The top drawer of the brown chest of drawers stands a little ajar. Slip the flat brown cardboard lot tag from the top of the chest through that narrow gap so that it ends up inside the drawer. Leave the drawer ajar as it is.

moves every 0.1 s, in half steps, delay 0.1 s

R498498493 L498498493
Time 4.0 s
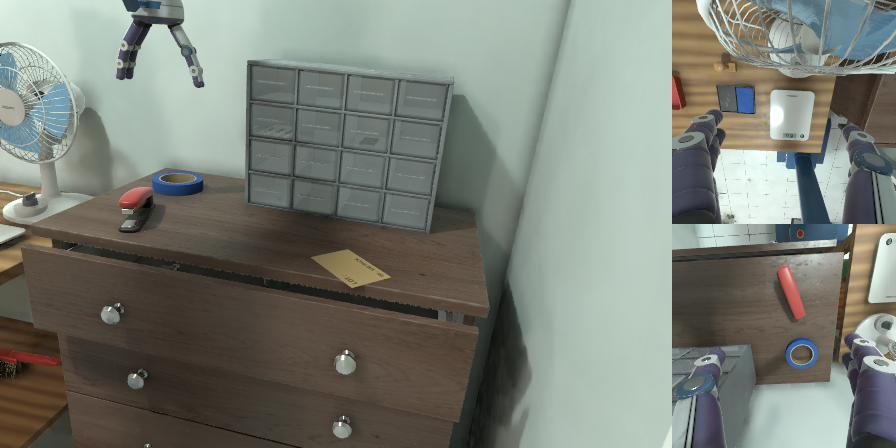C521 R421522480500600500403500523126t500425646i512574647m488574647e401447397 L311531506500600500597500477126t500575645i512426647m488426647e292449425

Rt500508503i500496502m500496502 L500496497
Rt500532510i500481507m500481507
R499500494t500564508i500458510m500458510 L499498494
Rt500588493i500447507m500447507
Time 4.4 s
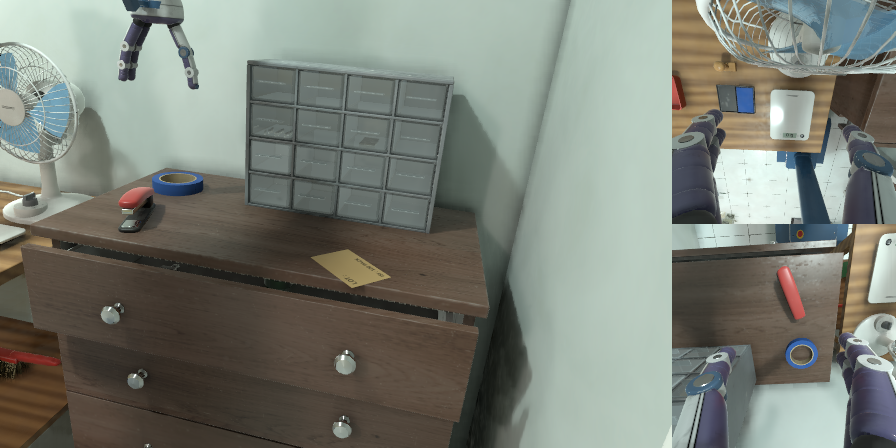C521 R421522480500600500403500523083t500456655i512556653m488556653e401447398 L312531506500600500597500477126t500575645i512426647m488426647e292449425

Rt500584475i500452502m500452502
Ri500471499m500471499
Ri500485498m500485498
Ri500487498m500487498
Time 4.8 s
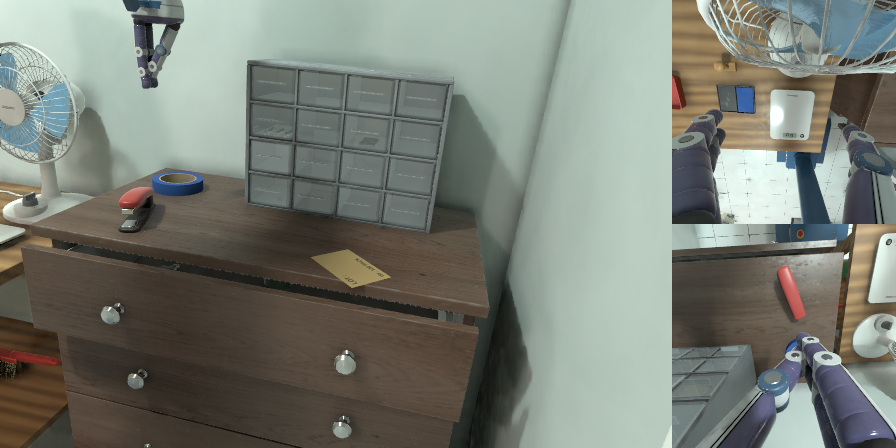C521 R421521480500600500403500523000t500520644i512522657m488522657e401447398 L312530506500600500597500477126t500575645i512426647m488426647e292449425

Rt500518488i500488498m500488498
R503502490501502498500t500517488i500488499m500488499
R511504485503508500500t500517487i500488499m500488499
R523510479504516498500t500515488i500489499m500489499
R537516473504526498500t500518486i500492499m500492499
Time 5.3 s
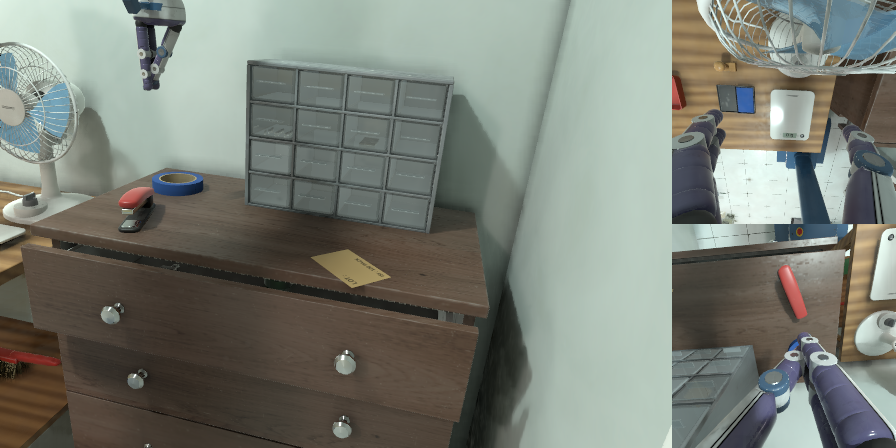C521 R423523479501600501404500529000t500519645i512523658m488523658e403446396 L311531506500600500597500477126t500575645i512426647m488426647e292449425

R556522464507536498500t500519485i500492499m500492499
R572528456510546497500t500520484
R582530449511552495500t500519484
R585530448511554495500t500520483i500492499m500492499
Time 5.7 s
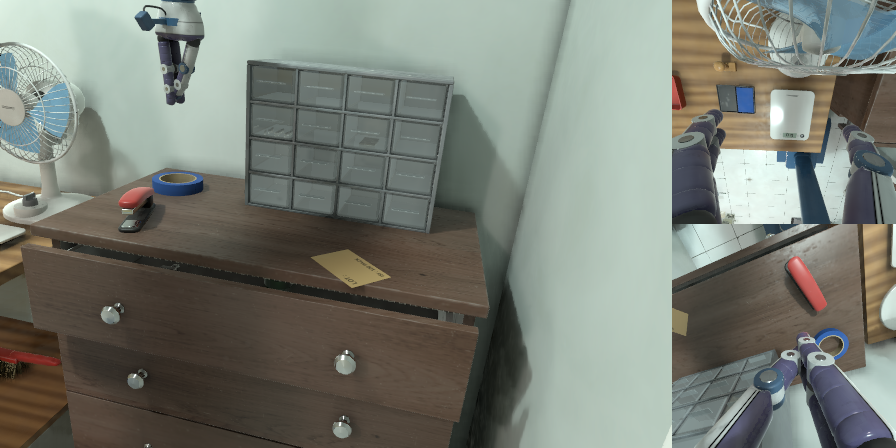C521 R438529471504600507418499558000t500519644i512523658m488523658e412442389 L312531506500600500597500477126t500575645i512426647m488426647e292449425

R585530448511552495500t500519483
R589532446511554495500t500520482i500493499m500493499
R591530447511556495500t500519483
R593530447511556495500t500521481
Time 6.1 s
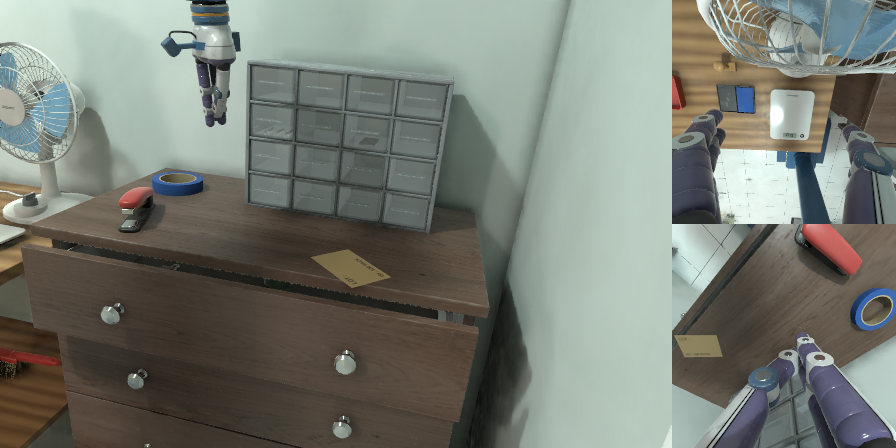C521 R457536462509599513447494585000t500518644i512522658m488522658e427443379 L311531506500600500597500477126t500575645i512426647m488426647e292449425

R592530446512554494500t500518484i500494499m500494499
R593532444512556494500t500518483i500495500m500495500
R595534441512558494500
R594534440512556494500
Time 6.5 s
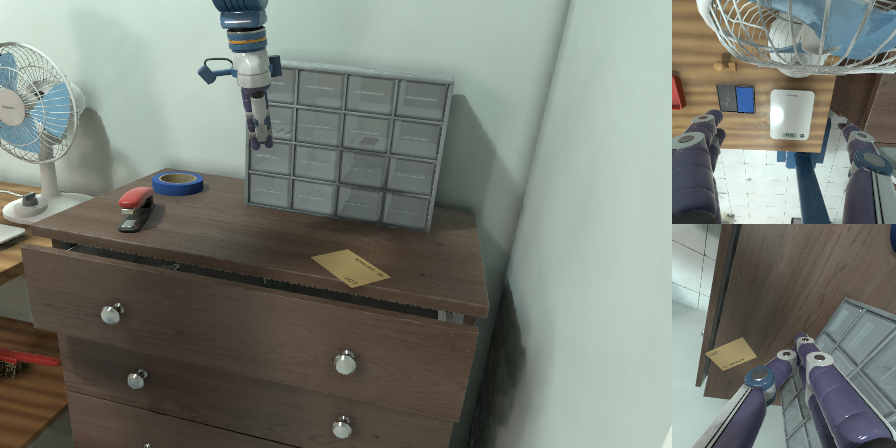C521 R476544452517597517484486598000t500519642i512522658m488522658e441448369 L312530506500600500597500477126t500575645i512426647m488426647e292449425

R592536439515554493500t500516485i500495499m500495499
R592538439515556493500t500516485i500496500m500496500
R586538437515556493500t500515485i500495500m500495500
R582540436518556493500i500493499m500493499
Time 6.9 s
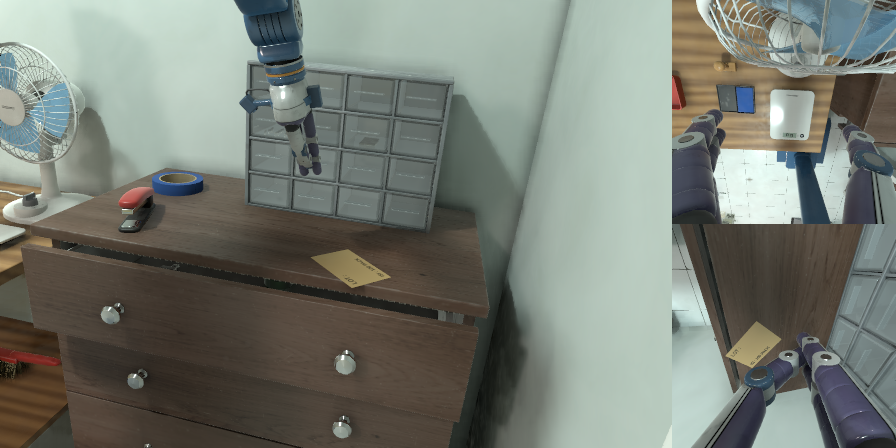C521 R495553442527594519522474594000t500520640i512524658m488524658e453458359 L312530506500600500597500477126t500575645i512426647m488426647e292449425

R573540437520554493500i500495500m500495500
R564542440522552494500t500515486i500494499m500494499
R551538448524548495500t500515485
R540536452525546496500t500516485
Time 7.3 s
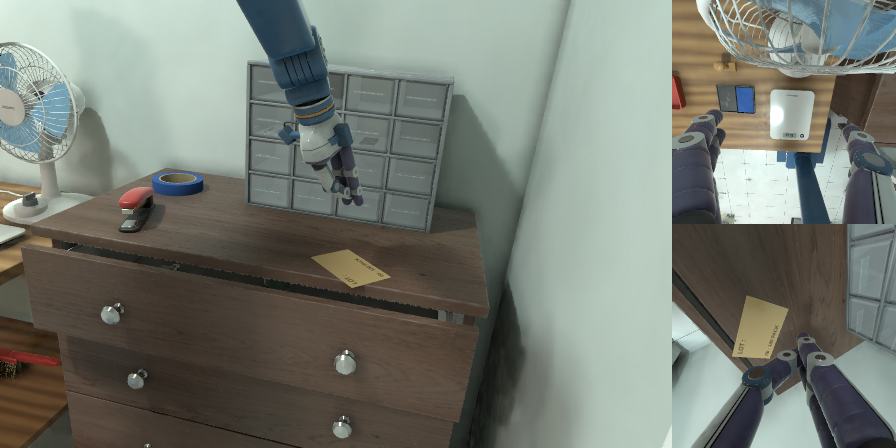C521 R508561434536590523550461577000t500518641i512522658m488522658e459466351 L312530506500600500597500477126t500575645i512426647m488426647e292449425

R528532461527540497500t500516485
R518526469523532499500i500496500m500496500
R509518474519524501500
R501510478513514499500
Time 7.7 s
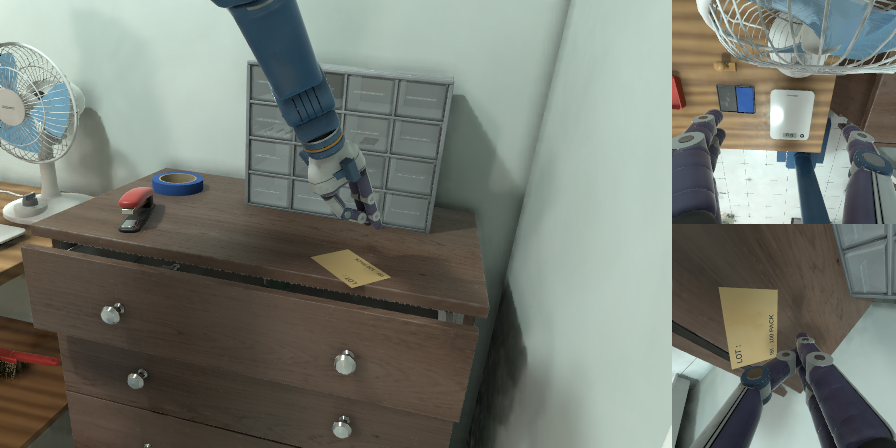C521 R515568429543586528568448553000t500518641i512522658m488522658e464475344 L312530506500600500597500477126t500575645i512426647m488426647e292449425

R499502482507508500500
Rt500516485
Rt500515486
R497494483
Rt500516486
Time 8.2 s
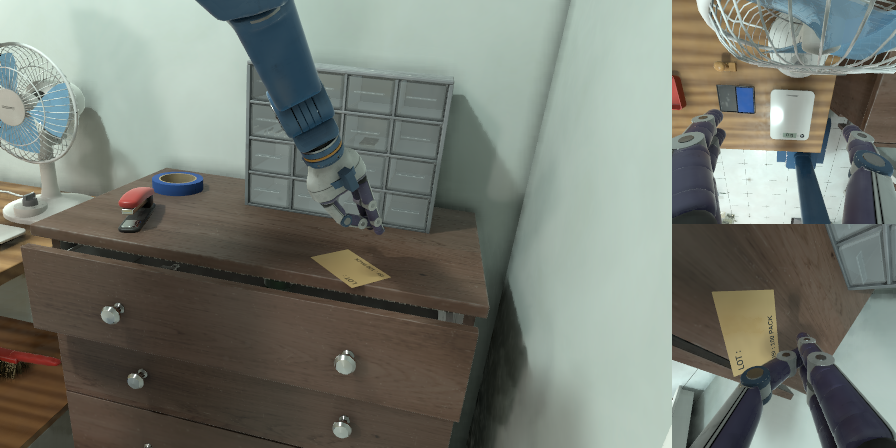C521 R515570429545584530570446547000t500518640i512522658m488522658e465477342 L312531506500600500597500477126t500575645i512426647m488426647e292449425

Rt500515487i500496500m500496500
hold
R498492479t500515487
Rt500514488i500497500m500497500
Ri500498500m500498500
Rt500514488
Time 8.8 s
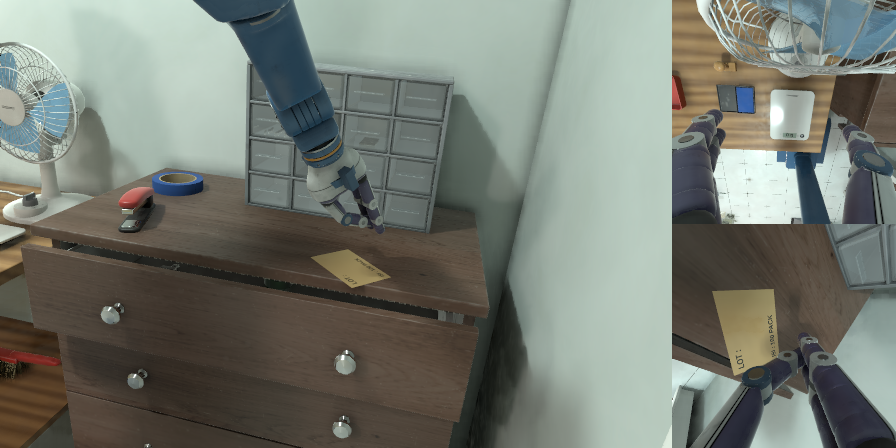C521 R515569429545584530570446547000t500520640i512524658m488524658e465478341 L312530506500600500597500477126t500575645i512426647m488426647e292449425

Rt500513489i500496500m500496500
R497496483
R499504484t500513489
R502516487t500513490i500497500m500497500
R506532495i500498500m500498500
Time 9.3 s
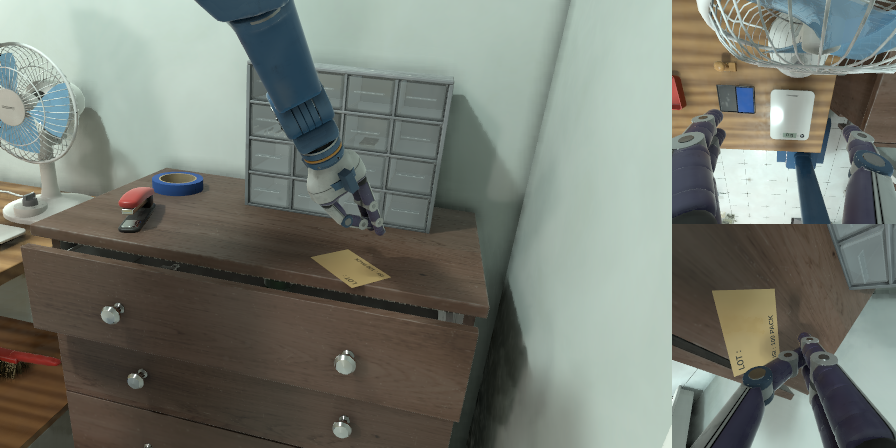C521 R515571429545584530570446547000t500520640i512524658m488524658e465477342 L312530506500600500597500477126t500575645i512426647m488426647e292449425

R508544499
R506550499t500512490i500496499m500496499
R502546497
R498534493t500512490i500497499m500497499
